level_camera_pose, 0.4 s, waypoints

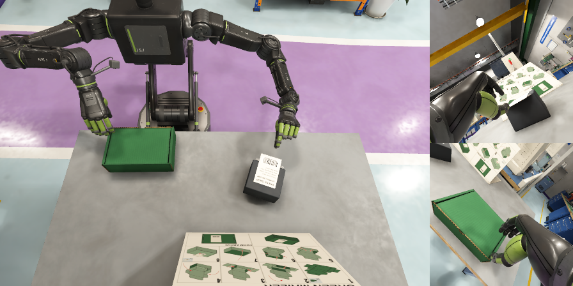R -358 708 449, 2 100 -1, 28 -2 -96, 52, tips 15 13 125, 21 80 126, 4 80 126, -12 81 122, -28 83 109. L 237 753 392, -27 41 -87, 11 91 39, 11, tips 15 -29 124, 15 -65 125, 6 -44 75, -10 -40 66, -21 -39 59. Base. Camera 1657, 1 89 46, 100 -2 0
R411677362502600499528498404052t500500500i500500500m500500500r500500500l500500500 L559688348473541413511591539011t500500500i500500500m500500500r500500500l500500500 B500500500

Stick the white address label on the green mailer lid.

L559693351470543415513590541011l499500500
